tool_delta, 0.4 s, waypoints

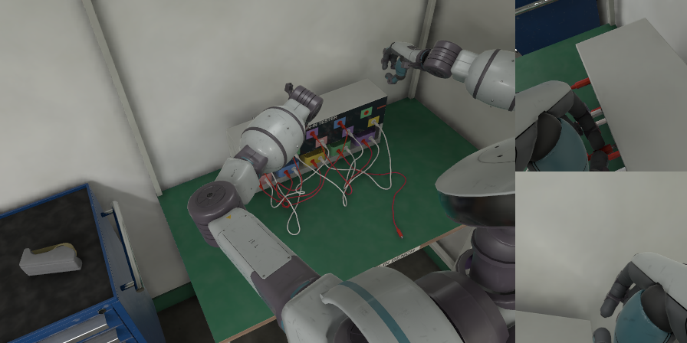R 362 864 1231, -33 90 30, -9 -34 93, 6, tips 24 39 133, 26 78 135, 9 54 93. L 22 1010 1040, 26 88 40, 83 -41 38, 0, tips 25 -46 133, 28 -69 136, 9 -56 78. Base. Camera 1190, -6 73 68, 100 8 0

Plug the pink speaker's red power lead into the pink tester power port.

R500500501500500500501t500499500i500500500m500500500 L502500501500500500500t503484492i503518489m500500500 B500500500
